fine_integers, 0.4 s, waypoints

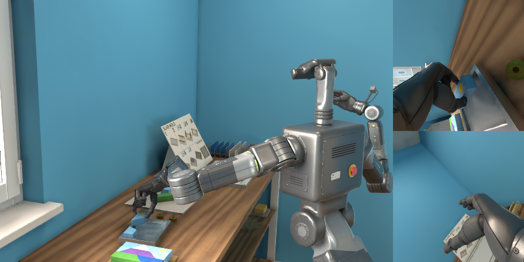R 283 -399 461, 63 77 8, 73 -62 29, 96, tips 15 -12 123, 21 106 124, 4 106 125, -13 107 122, -28 104 102. L 416 507 59, -38 50 -78, -80 -61 0, 19, tips 15 -23 124, 14 -69 125, 7 -45 63, -10 -43 56, -22 -42 51. Base. Camera -971 1384 736, 76 -62 -21, -63 -78 2
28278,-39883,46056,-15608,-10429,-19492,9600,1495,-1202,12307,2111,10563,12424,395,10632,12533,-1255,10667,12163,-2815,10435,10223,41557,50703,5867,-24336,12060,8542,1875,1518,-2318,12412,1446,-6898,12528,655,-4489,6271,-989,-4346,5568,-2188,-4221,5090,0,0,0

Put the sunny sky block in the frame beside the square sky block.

28252,-39909,46048,-15620,-10437,-19491,9600,1492,-1201,12307,2112,10562,12425,393,10631,12533,-1256,10666,12164,-2816,10434,10224,41666,50556,5924,-24334,12070,8535,366,1612,-3723,12103,1636,-5554,12217,658,-4417,6354,-1000,-4372,5551,-2153,-4220,5089,-1,8,-3
